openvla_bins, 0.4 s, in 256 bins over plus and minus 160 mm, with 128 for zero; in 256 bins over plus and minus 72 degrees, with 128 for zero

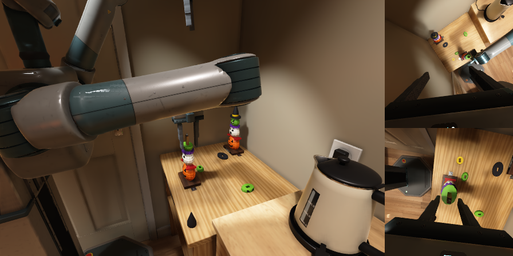R -15 75 783, 4 92 38, 94 -16 30, 56. L -8 -472 795, 10 92 37, -9 38 -92, 128. Base. Camera 577, -3 -92 -38

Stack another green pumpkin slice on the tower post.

171 147 99 128 83 110 120 128 128 126 128 128 128 255 128 128 128
